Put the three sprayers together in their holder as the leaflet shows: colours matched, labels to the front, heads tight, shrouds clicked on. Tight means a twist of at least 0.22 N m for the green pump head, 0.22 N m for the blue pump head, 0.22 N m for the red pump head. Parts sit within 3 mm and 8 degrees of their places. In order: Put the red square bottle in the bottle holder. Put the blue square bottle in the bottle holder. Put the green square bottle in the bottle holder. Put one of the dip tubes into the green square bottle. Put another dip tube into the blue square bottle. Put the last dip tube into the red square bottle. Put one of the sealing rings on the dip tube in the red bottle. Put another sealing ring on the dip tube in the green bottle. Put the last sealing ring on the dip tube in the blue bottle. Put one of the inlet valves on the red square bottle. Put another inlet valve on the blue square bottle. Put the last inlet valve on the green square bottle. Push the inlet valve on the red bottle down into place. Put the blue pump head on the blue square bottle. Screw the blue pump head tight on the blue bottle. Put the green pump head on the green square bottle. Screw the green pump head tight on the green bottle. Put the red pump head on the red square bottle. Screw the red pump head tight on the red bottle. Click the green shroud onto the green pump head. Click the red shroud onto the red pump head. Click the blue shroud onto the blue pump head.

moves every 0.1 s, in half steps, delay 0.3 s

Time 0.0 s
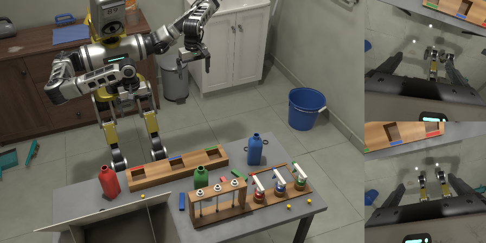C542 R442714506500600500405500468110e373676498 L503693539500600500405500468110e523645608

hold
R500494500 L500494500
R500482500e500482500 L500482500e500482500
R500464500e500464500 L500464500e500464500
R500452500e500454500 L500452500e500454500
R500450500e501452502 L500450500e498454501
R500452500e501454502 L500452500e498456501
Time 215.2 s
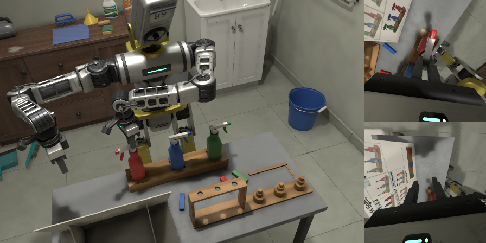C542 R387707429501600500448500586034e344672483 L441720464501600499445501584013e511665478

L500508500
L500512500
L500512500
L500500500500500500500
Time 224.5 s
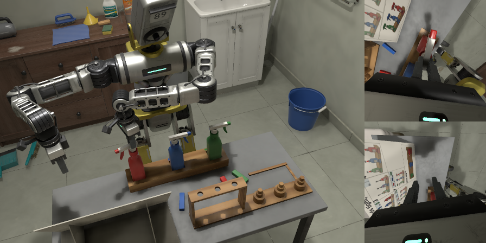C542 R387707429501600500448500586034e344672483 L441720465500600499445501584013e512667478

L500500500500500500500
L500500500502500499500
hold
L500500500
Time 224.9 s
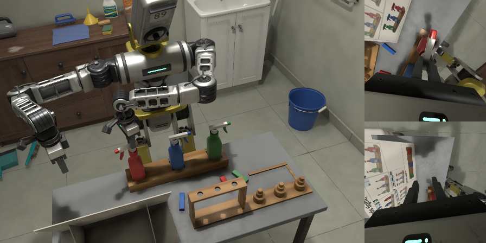C542 R387707429501600500448500586034e344672484 L441721465500600498445501584013e512667478

hold
hold
hold
L501498502
hold
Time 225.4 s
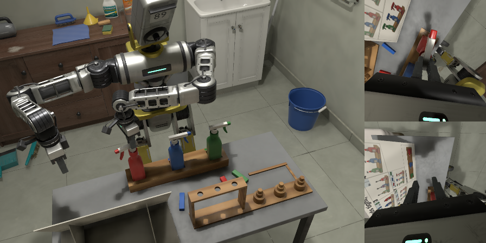C542 R387707429501600500448500586034e344673484 L441721465500600499445501584013e511667478

L498498501
L497500499
hold
L499502498
L500506500
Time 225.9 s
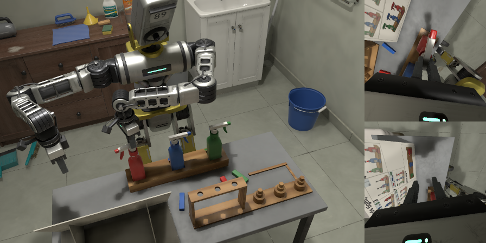C542 R387707429501600500448500586034e344672483 L440720465500600499445501584013e511667478

L500510500
L500516500
L500518500
L500500500
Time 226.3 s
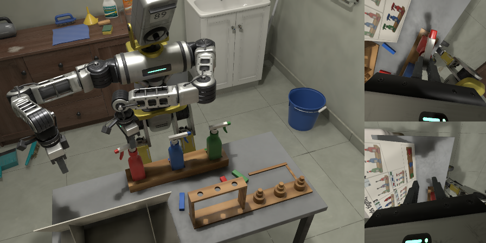C542 R387707429501600500448500586034e344672483 L440720465501600499445501583013e511667478

hold
hold
hold
hold
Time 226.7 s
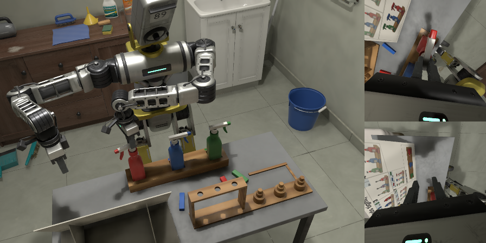C542 R387708429501600500448500586034e344673484 L440720465500600499445501584013e511667478

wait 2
L500498500
L499498498
L498500496
L498500496
L498502496
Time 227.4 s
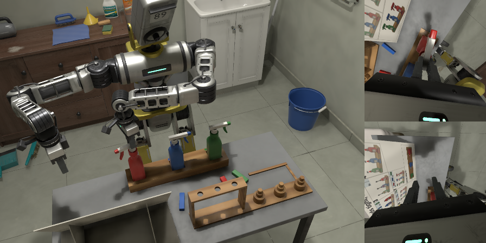C542 R387707429501600500448500586034e344672483 L440720465500600499445501584013e511667478

L499504498
L500508500
L500512500
L500516500
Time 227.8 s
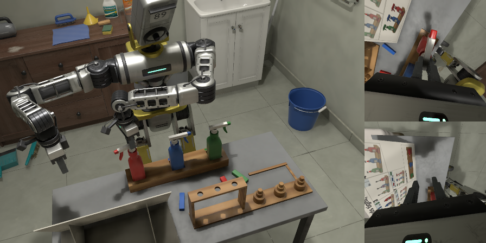C542 R387707429501600500448500586034e344672483 L440720464500600499445501584013e511667478

L500500500
hold
hold
hold
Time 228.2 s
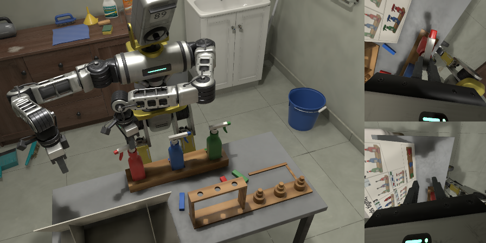C542 R387707429501600500448500586034e344672484 L440721464500600499445501584013e510667478

hold
hold
L501500502
L504498503
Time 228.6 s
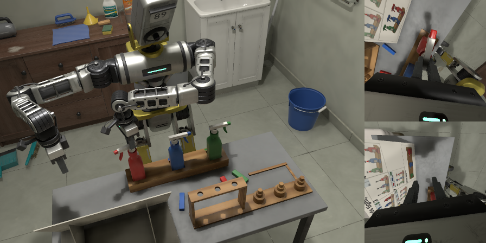C542 R387707429501600500448500586034e344673484 L440720464500600499445501584013e511667478

hold
hold
hold
L501500502
L503500501
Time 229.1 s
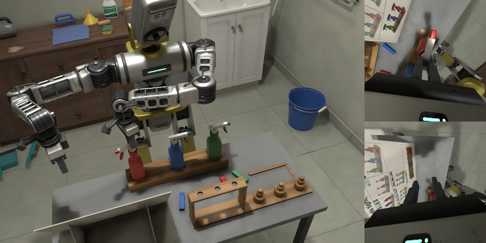C542 R387707429501600500448500586034e344673483 L440720464500600499445501584013e511667477

hold
hold
hold
hold
hold
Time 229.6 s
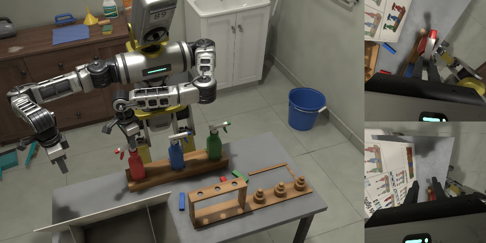C542 R387707429501600500448500586034e344672483 L441720464500600499445501584013e512667477

hold
hold
hold
hold
L497500499
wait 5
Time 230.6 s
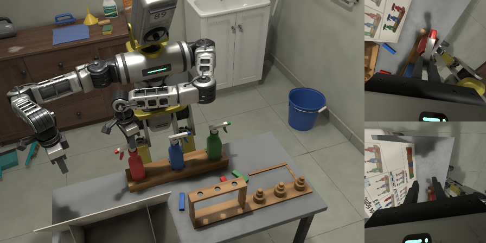C542 R387707429501600500448500586034e344672483 L440720464500600499445501584013e511667478

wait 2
L500502500
L500504500
L500506500
L500506500
L500506500
L500508500
L500508500
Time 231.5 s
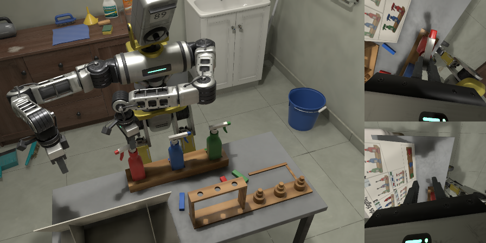C542 R387707429501600500448500586034e344672483 L440721464500600499445501584013e511668477

L500506500
L500504500
L500504500
L500504500
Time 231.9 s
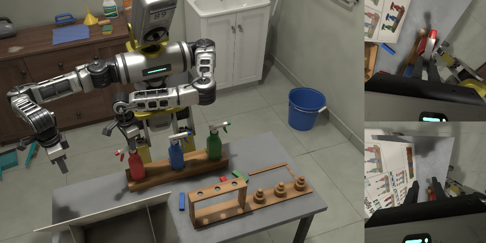C542 R387707429501600500448500586034e344672483 L440723464500600499445501584013e511669477

hold
hold
L502502499500524500500
L502504499500548500500
L502504499499560498500
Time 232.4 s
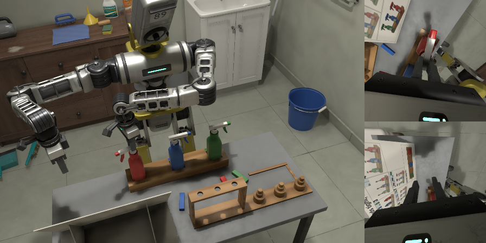C542 R387707429501600500448500586034e344672483 L440723464500600499445501584013e511669477

L502504499499564498500
L502504499499558498500
L502504499499546498540
L502504499499526498540
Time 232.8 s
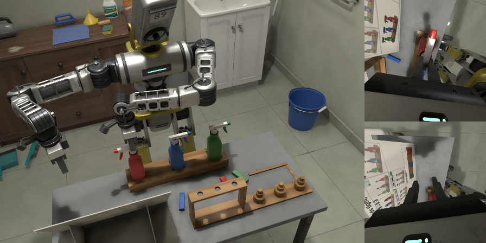C542 R387707429501600500448500586034e344672484 L440723464500600499482501598013e512670477

L500504500500510500540
L500500500500502500521
hold
hold
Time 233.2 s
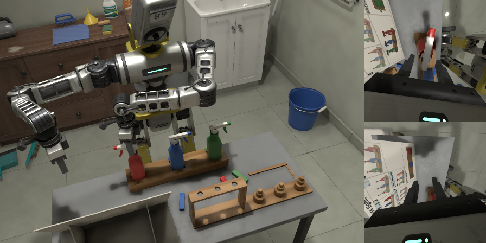C542 R387708429501600500448500586034e344673483 L441724464500600499503501600067e512670477

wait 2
L500480500e496482500
L501464497500496500500
L507468480500474500500
L516482459500448500500
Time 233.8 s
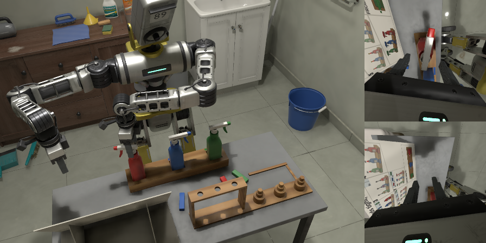C542 R387707429501600500448500586034e344672483 L441724464500600499504501600075e511669477

L523492446501428502500
L526500440501420502500
L520508441500422500500
L506514453500432500500e487498501
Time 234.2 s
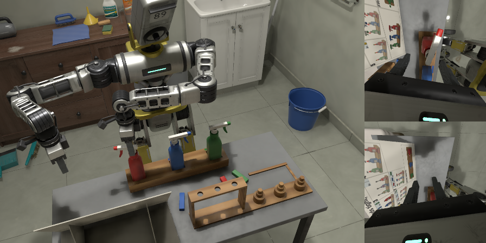C542 R387708429501600500448500586034e344672484 L443718458500600499478501598075e513667477

L479522482500458500500e471502502
L456528511500484500500
L455520534
L470508544
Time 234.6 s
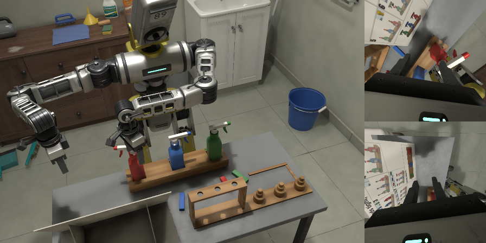C542 R387708429501600500448500586034e344673483 L444721448500600500430500571075e510667478

L488502552
L500500555
L517500552
L532500546
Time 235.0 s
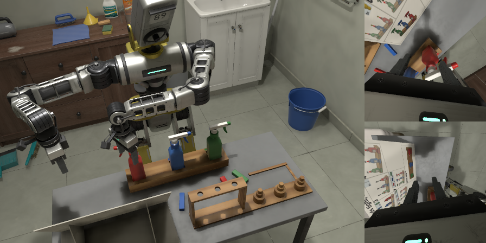C542 R387707429501600500448500586034e344673483 L438723456500600500429500570074e506669478

L545500532
L552500519
L554500502
L552500487
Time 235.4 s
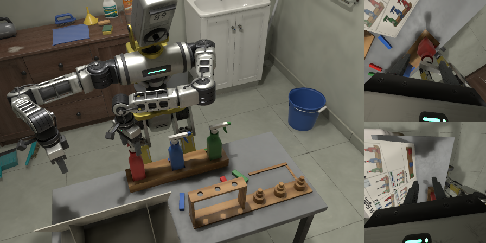C542 R387707429501600500448500586034e344673483 L442723465500600500429500571075e515669477

L545500470e541494505
L537502459
L523502451
L509502445
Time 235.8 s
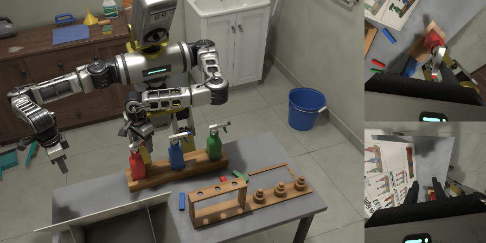C542 R387707429501600500448500586034e344672483 L453723465500600500429500571075e525669478

L491500446
L477500451
L463500461
L452500471
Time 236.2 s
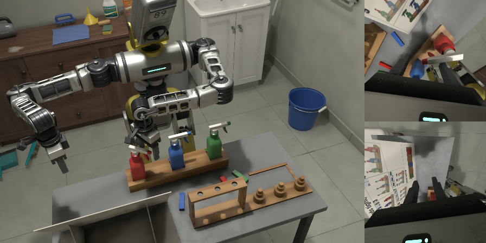C542 R387708429501600500448500586034e344672484 L457724454500600501429500571075e524669478

L444500490
L443500504
L447500520
L457500533
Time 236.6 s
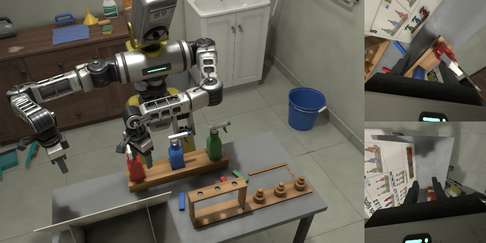C542 R387708429501600500448500586034e344672484 L449724447500600501429500571074e512670477

L470500544e492494502
L484500550
L500500555
L515500556
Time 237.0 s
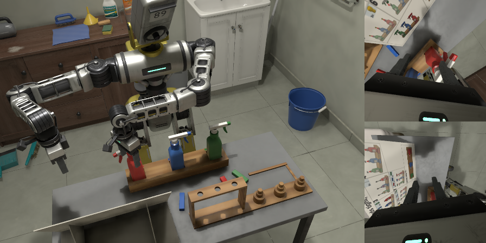C542 R387708429501600500448500586034e344672484 L439724452500600500429500571074e506669478

L531500547
L537500534
L522502515
L499500498
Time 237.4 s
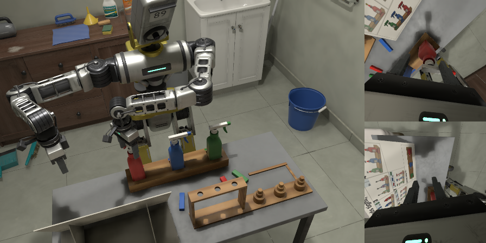C542 R387707429501600500448500586034e344672484 L440724463500600499429500571074e512669477

L483500489
L478500489500500500460
L485500494500500500460
L495500498500500500460
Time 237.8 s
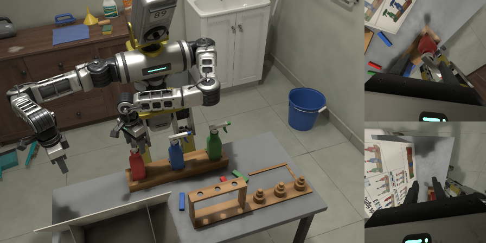C542 R387707429501600500448500586034e344672484 L443724465500600500429500571075e513670477

L499500498500500500490
L499500498500500500490
hold
hold
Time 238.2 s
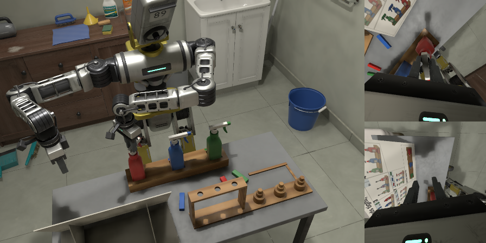C542 R387707429501600500448500586034e344672484 L440724464500600500429500570018e511670477

hold
hold
hold
L500500500500524500500
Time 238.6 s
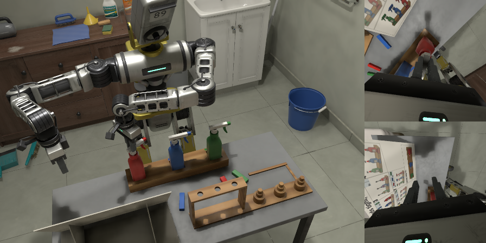C542 R387707429501600500448500586034e344672484 L440724464500600500429500570013e511670477

L500500500500548500500
L500500500500562500500e503496501
L500500500500566500500
L500500500500558500500
L500500500500546500500
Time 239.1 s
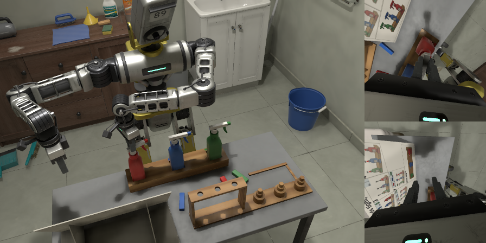C542 R387708429501600500448500586034e344672484 L440724464500600500452500588013e511670477

L500500500500528500500
L500500500500514500500
hold
hold
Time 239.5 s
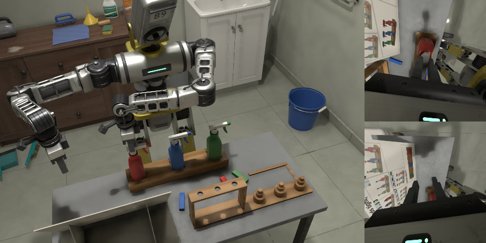C542 R387707429501600500448500586034e344672484 L440724464500600500481500598014e511670477

L500500500500496500500
L500500500500488500500
L500500500500486500500
L500500500500488500500
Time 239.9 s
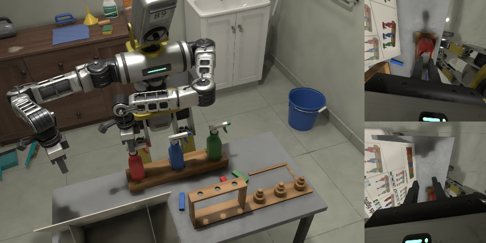C542 R387707429501600500448500586034e344672484 L440724464500600500481500598014e511670477

hold
hold
L500500500500498500527
hold
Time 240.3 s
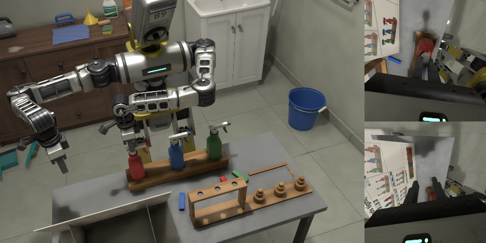C542 R387708429501600500448500586034e344672484 L440724464500600500473500596013e511670477

hold
hold
L500498500
L500482500
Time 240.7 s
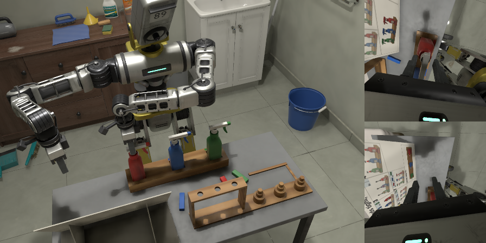C542 R387707429501600500448500586034e344672484 L440724464500600500472500596040e511670477

L503464501
L516444496500492500500
L533438489500482500504e531462503
L564472479500466500500
L591514470500450500500
